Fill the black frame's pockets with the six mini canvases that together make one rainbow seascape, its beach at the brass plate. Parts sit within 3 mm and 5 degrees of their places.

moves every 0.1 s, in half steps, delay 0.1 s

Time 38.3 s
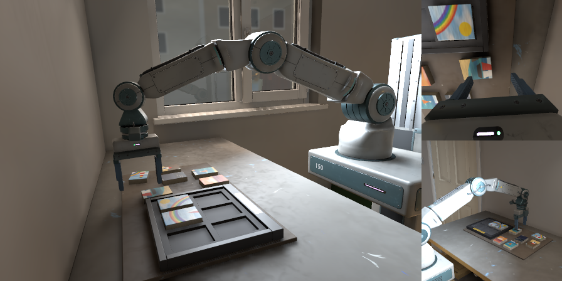C512 R452561404500600500407500463087e536481419

R506500500
R515500500
R531498498
R541498496
R541498496
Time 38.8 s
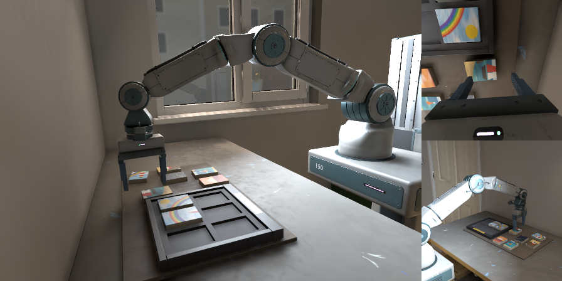C512 R456561403500600500407500463087e538477418

R532498496
R518500499
R507500499
R502500501
hold
hold
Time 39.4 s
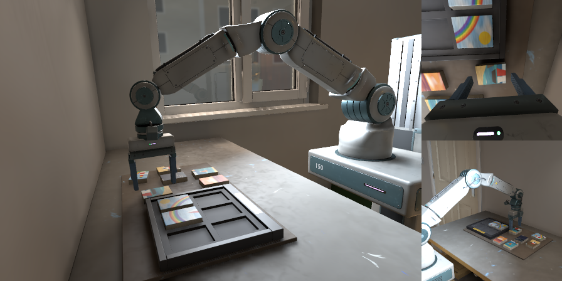C512 R462561403500600500407500463087e542470418

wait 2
R502508501
R501518503
R501526503
R500526500
R500520500
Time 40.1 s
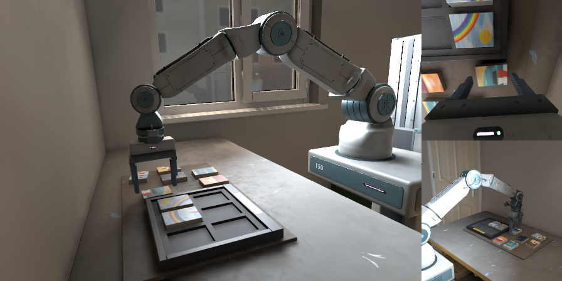C512 R462564403500600500407500463087e541471418

R500512500
hold
hold
R500500500500500500478
hold
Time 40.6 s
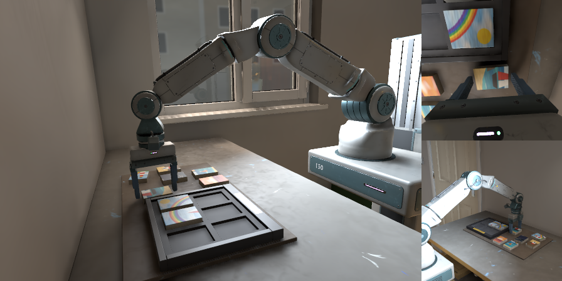C512 R462567403500600500407500463087e541472418

hold
hold
hold
R502502501500500500496
hold
hold
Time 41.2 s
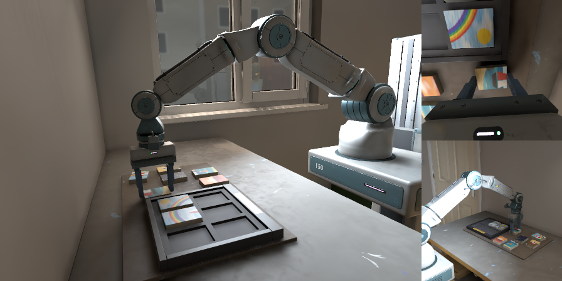C512 R462567403500600500407499463067e541472418

hold
R500486500
R501470498
R504454495500502500500
R513452490
R534460475
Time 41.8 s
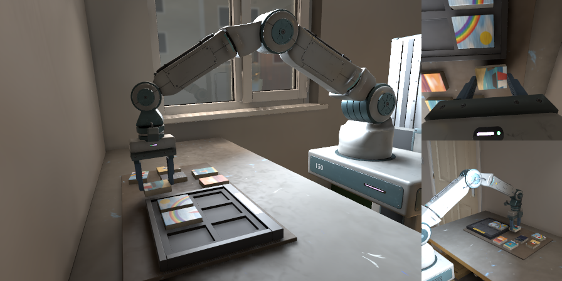C512 R463561403500600500407500464067e542469418

R558472459
R575484447e551450467
R580494445500502500500
R582500444
R582500444501502498500
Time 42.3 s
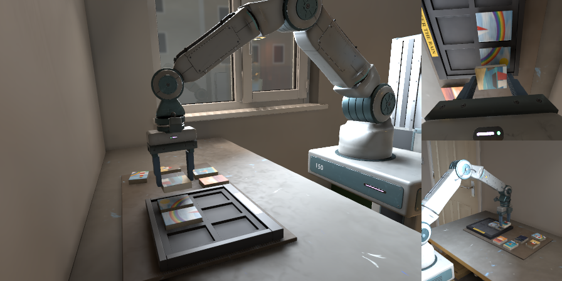C512 R479556391499600500407499465067e553458412

R581500443501502498500
R580502445
R571506450500502500500
R562508457
R546512469
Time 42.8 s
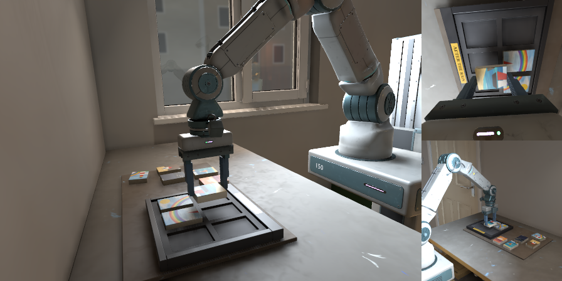C512 R499557378500600500406500466067e565449407

R529510482500502500500
R514512493
R503510497
R501510498
R500506500
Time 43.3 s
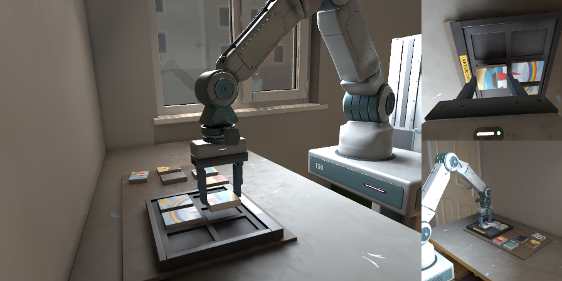C512 R505560374500600500406500467067e568448404

R500504500
hold
R500502500
hold
hold
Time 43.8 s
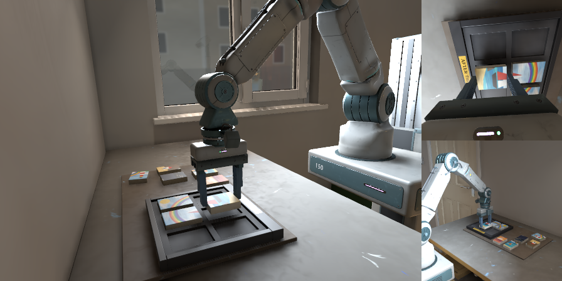C512 R505561374500600500406500467067e568449404

hold
R499504502
R498510504500502500500
R498516504
R499516502
R500514500
R500512500
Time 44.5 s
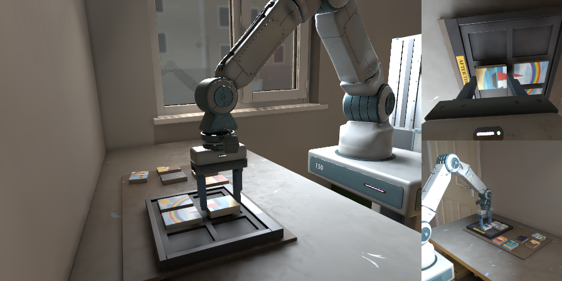C512 R504563375500600500405500468067e566450403

R502508501
R502506501
hold
hold
R500502500500500500511
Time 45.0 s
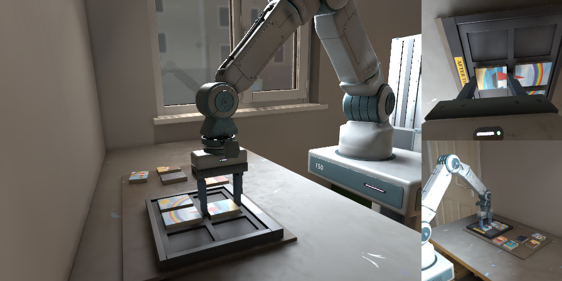C512 R505565375500600500405500468067e566451403

hold
hold
hold
R500492500
R500480500
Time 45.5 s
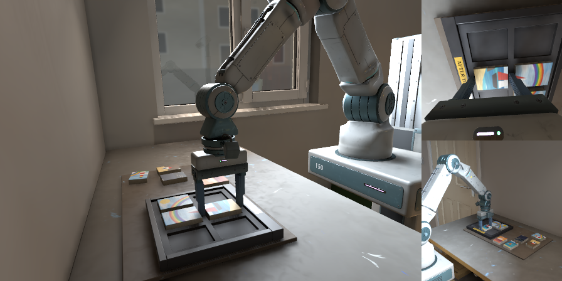C512 R505566375500600500405500468078e566451403

R498468504
R498464510
R494466534e513480516
R491472568
R486482596500502500503
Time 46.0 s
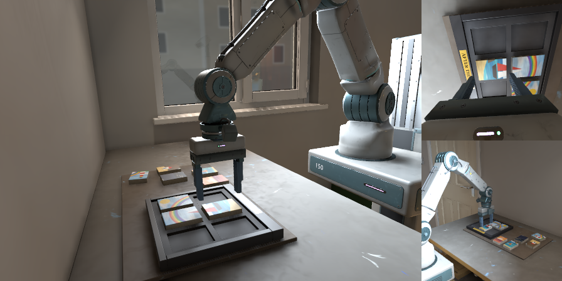C512 R504558379500600500405500468078e568447406

R482492610
R482500614501502498500
R484502615
R482502614500502500504
R482504614
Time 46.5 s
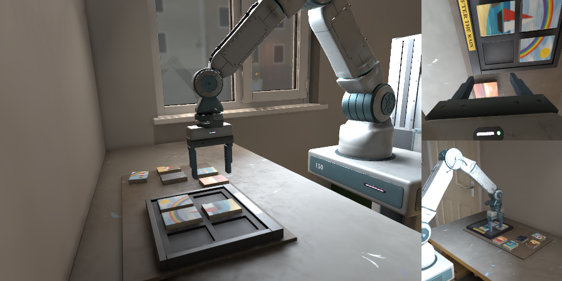C512 R499557407500600500405500469085e566443418

R482506614500502500500e484502543
R483510612e481506540
R486512600500502500500
R489512582500502500500
R491512557
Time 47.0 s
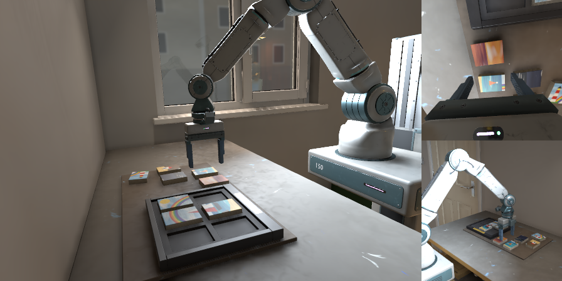C512 R495559435500600500404500471085e562444430

R495510528
R498508510
R499504502
hold
hold
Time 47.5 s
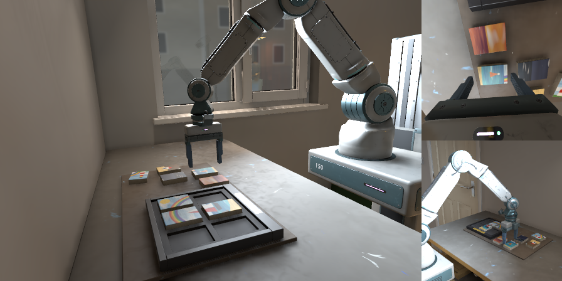C512 R494561441500600500404500471085e560445434

R500500500
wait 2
R497506501
R497510503
R494516504
R495520502
R497522501
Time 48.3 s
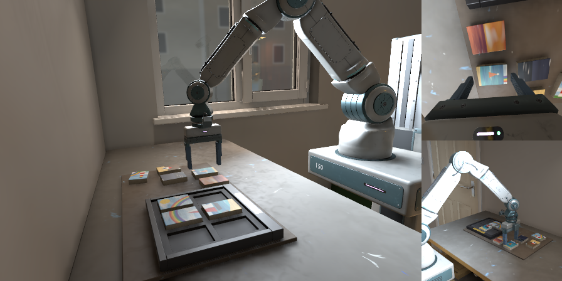C512 R493563441500600500404500471085e558446434

R499522502
R502516501
R500512500
hold
hold
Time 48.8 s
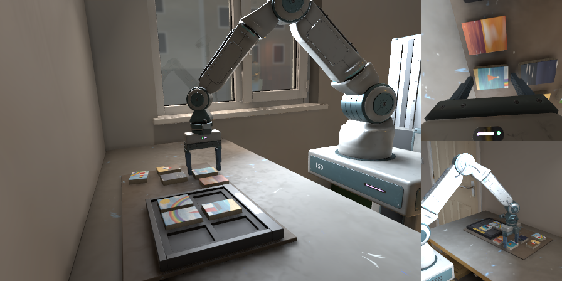C512 R493567441500600500404500471085e556449434

hold
R500500500500500500480
R500500500
hold
hold
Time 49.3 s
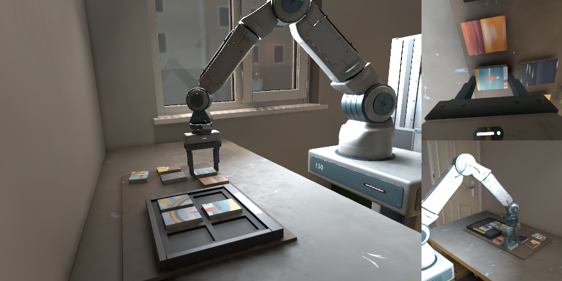C512 R492568441500600500404500471069e555449434

hold
hold
R500484500500500500496
R501468498
R500454494
R503452484
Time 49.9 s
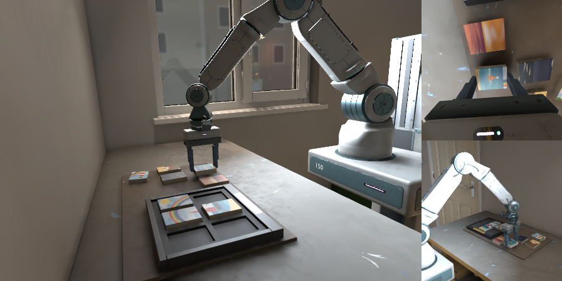C512 R493564441500600500404500471067e557447434

R504460458500498500500
R509472432
R511486411e519494456
R510496404
R509500402500498500500
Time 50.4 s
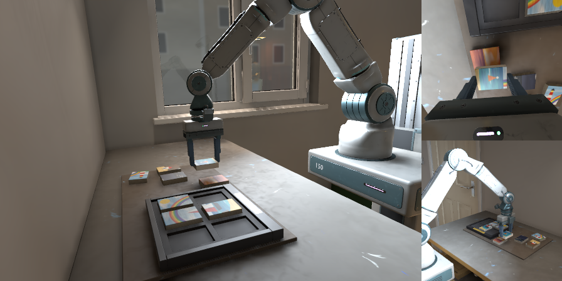C512 R494556426500600500405500470067e563443429

R511500403
R511502403
R512504405
R511506413500498500500
R510508426
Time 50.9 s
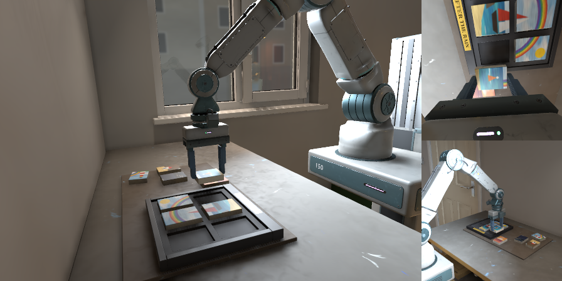C512 R497557401500600500405500469067e565445418

R505510446
R504512465
R503512484
R500510494
R500508500
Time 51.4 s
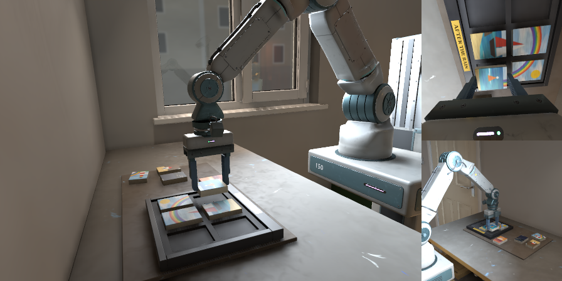C512 R499559391500600500405500468067e565447412

R499508502
hold
R500502500500498500500
hold
hold
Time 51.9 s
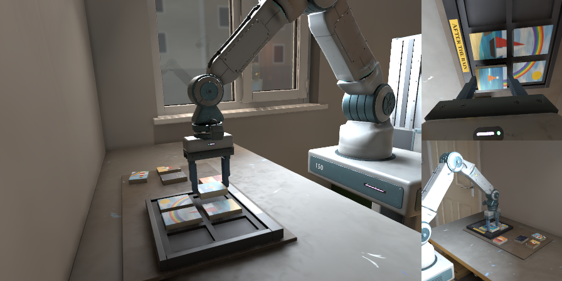C512 R499561391500600500405500467067e564448412

hold
R497506501
R498512499
R498516499
R500516500e496508490
R500514500
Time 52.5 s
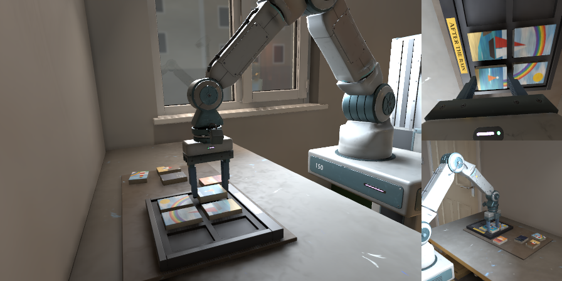C512 R498563391500600500405500467067e563449411

R500512500
R500508500
hold
R500502500
hold
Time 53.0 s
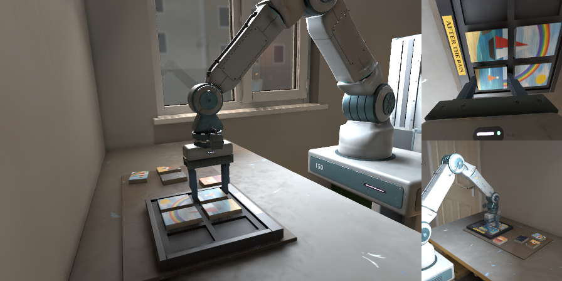C512 R498565391500600500405500467067e562450410

hold
hold
R500500500500500500511
hold
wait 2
R502492501
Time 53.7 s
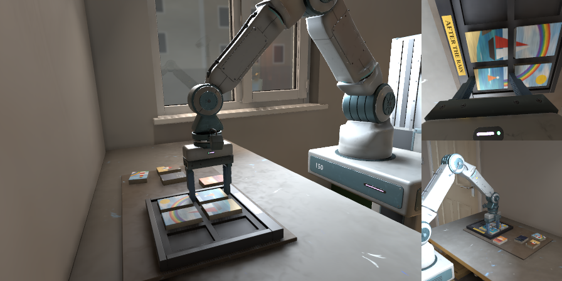C512 R498566391500600500405500467078e562450410

R500480500
R498468504
R494462508
R485464526
R469472552500498500500
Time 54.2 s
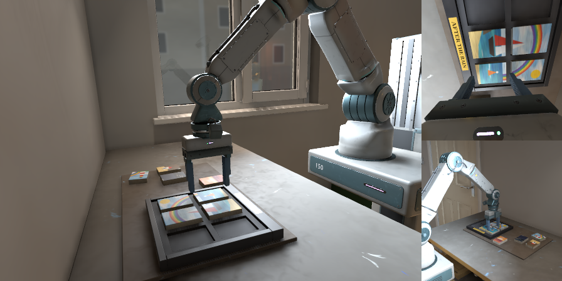C512 R498559392500600500405500467078e564448411

R457484577500498500503
R449494589
R448498593500500500503
R446500592
R448502593e466522535
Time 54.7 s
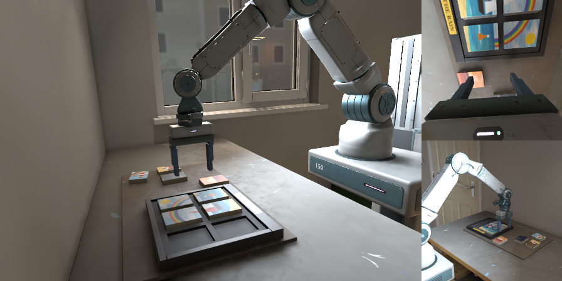C512 R486556412500600500406500466082e559449421

R446502592e464526535
R448502593500500500504e462528538
R447504595
R448510593
R447514589
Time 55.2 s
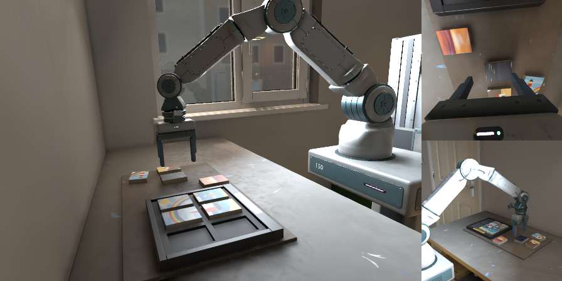C512 R472557436500600500406500466086e549455431

R453514580
R463514567
R474512546500498500500
R486510522
R494508508
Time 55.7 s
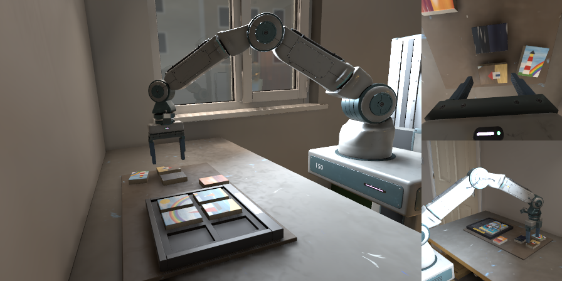C512 R462560453501600500406500466086e541465441

R499506502
R500504500
hold
hold
hold
R499508497
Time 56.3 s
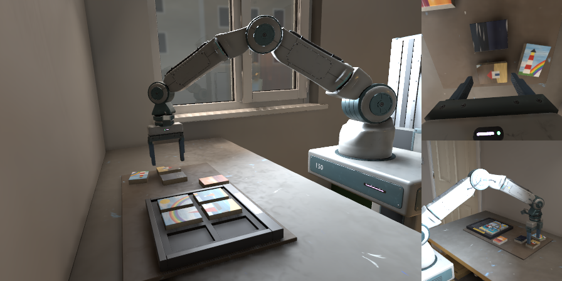C512 R462561453500600500406500466086e540466442

R497518497
R497526497
R499526497
R500520500
R500514500
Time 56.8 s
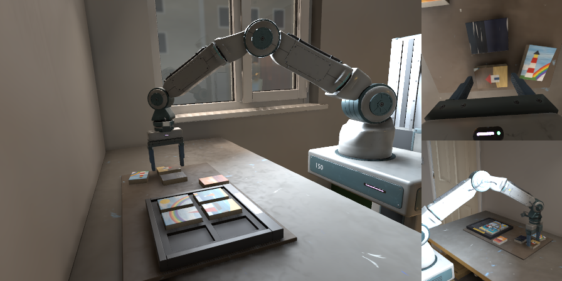C512 R461566452500600500406500466086e539468442

hold
hold
R500500500500500500478
hold
hold
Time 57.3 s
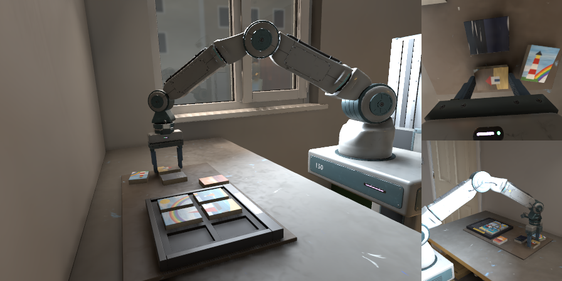C512 R461568453500600500406500466071e538469442

hold
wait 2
R500484500500500500496
R500468500500502500500
R502452496499510502500
R506450492500522500500
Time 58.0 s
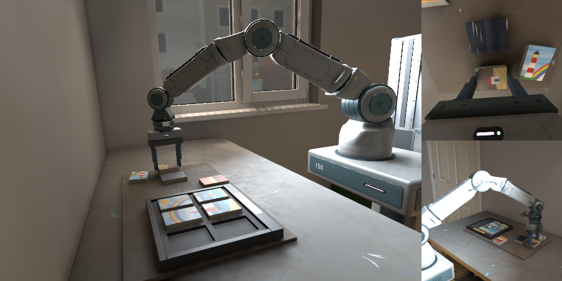C512 R461565453500600500406500466067e539468442

R511458479500532500500e519476471
R517472464500538500500
R521486455502540501500
R524494454502542501500
R524498454500542500500
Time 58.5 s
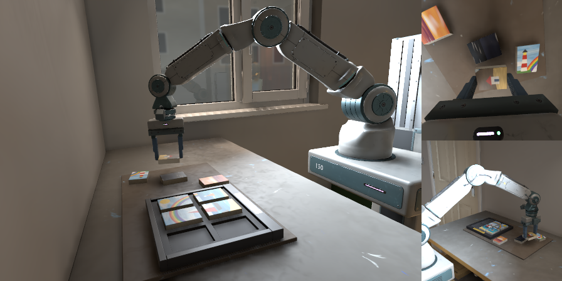C512 R464556446500600500400500493067e544462435

R525500452500542500500
R525498452500542500500
R525500450500540500500
R525500452500540500500
R525500452500542500500
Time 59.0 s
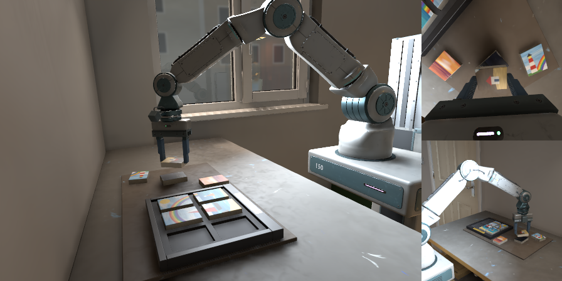C512 R471556434500600500405500530067e549458426

R525498452500542500500
R525500452500542500500
R525500452500540500500
R525500450500540500500
R525498452500542500500
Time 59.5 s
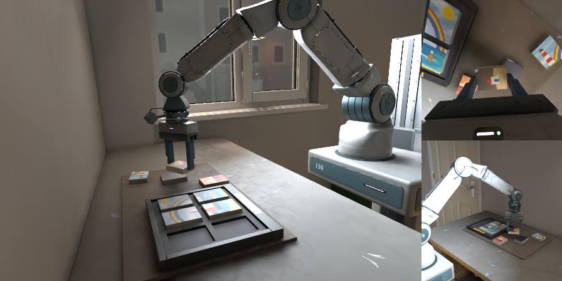C512 R477556421500600500422500563067e554455417

R525498452500542500500
R525500452500542500500e522498459
R525500452500540500500e522500457
R523500451500542500500
R525500452500542500500
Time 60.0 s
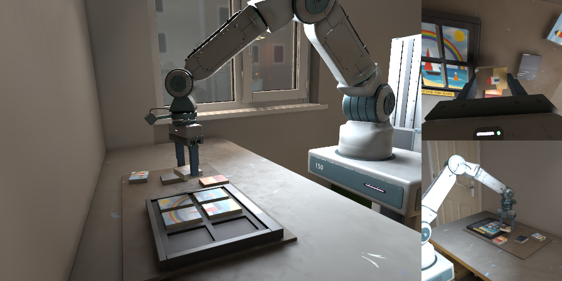C512 R484556409500600500450500587067e560454407

R525500452500542500500
R525500452500540500500
R525500452500540500500
R525500452500542500500
R525498452500542500500
